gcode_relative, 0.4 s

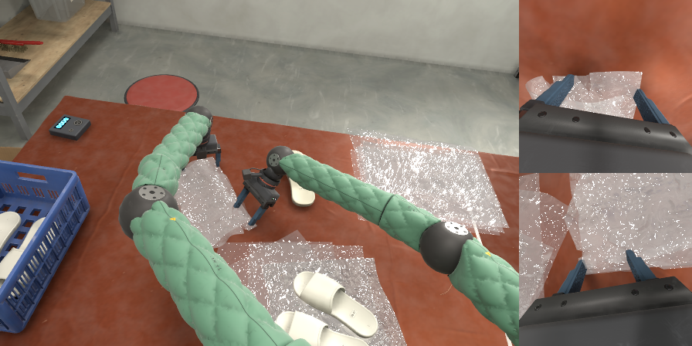R 757 479 17, -39 43 -81, 73 68 1, 72. L 940 664 13, 4 2 -100, 38 -93 -1, 108. Camera -11 397 1004, 69 4 -72, 13 -99 7

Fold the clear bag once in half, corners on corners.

T1 G91 G1 X0.3 Y-0.1 Z-0.4 A0.0 B0.0 C0.0 S71.6
T2 G91 G1 X1.2 Y-0.3 Z11.1 A0.0 B0.0 C0.0 S107.0
